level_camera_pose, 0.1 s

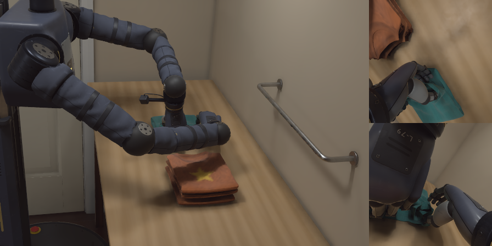R 114 819 1532, -13 82 56, -6 -57 82, 37, tips 15 21 124, 22 73 125, 4 73 125, -12 73 121, -28 75 109. L -5 818 1508, -18 66 73, -28 -75 60, 37, tips 15 -21 124, 21 -73 125, 4 -73 125, -12 -73 122, -28 -75 110. Camera 864, 3 46 89, 100 -7 0
R529705633487582556494443582037t500500500i500500500m500500500r500500500l500500500 L499705627482566573472425560037t500500500i500500500m500500500r500500500l500500500

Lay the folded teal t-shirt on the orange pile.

R529704633487583554494445583036m500499500 L499704626483569570471428563037i500501500m500500501l499501500
